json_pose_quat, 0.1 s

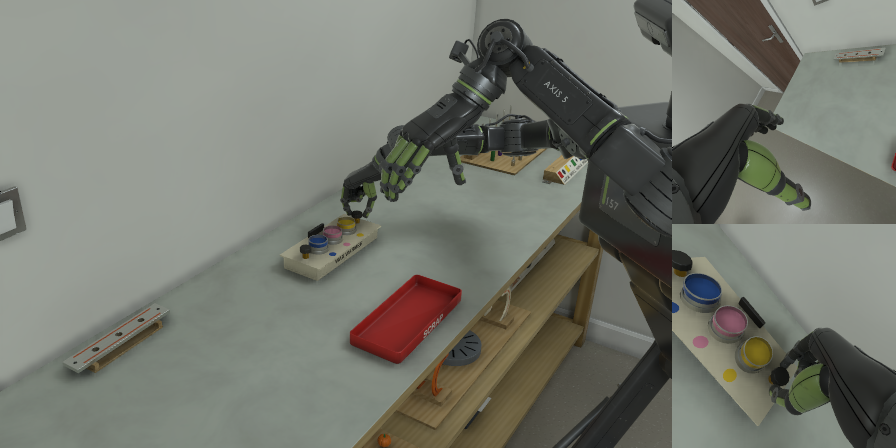R 396 -608 73, -1 -1 -100, 82 -57 0, 14, tips 16 28 124, 15 70 125, 7 43 69, -9 40 61, -21 40 55. L 534 45 450, 0 0 -100, -100 0 0, 96, tips 15 12 123, 21 -106 124, 4 -106 125, -13 -107 122, -28 -104 102. Base. Camera 964 928 885, -28 -84 -46, -95 31 0
{"right": {"position": [0.396, -0.608, 0.073], "rotation": [0.002, 0.887, 0.461, -0.004], "gripper": 0.014, "thumb": [0.016, 0.028, 0.124], "index": [0.015, 0.070, 0.125], "middle": [0.007, 0.043, 0.069], "ring": [-0.009, 0.040, 0.061], "little": [-0.021, 0.040, 0.055]}, "left": {"position": [0.534, 0.045, 0.450], "rotation": [0.000, 0.707, -0.707, -0.001], "gripper": 0.096, "thumb": [0.015, 0.012, 0.123], "index": [0.021, -0.106, 0.124], "middle": [0.004, -0.106, 0.125], "ring": [-0.013, -0.107, 0.122], "little": [-0.028, -0.104, 0.102]}, "base": [0.000, 0.000, 0.000]}

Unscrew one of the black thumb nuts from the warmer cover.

{"right": {"position": [0.397, -0.609, 0.074], "rotation": [0.004, 0.966, 0.257, -0.002], "gripper": 0.013, "index": [0.015, 0.068, 0.125]}, "left": {"position": [0.534, 0.044, 0.450]}}
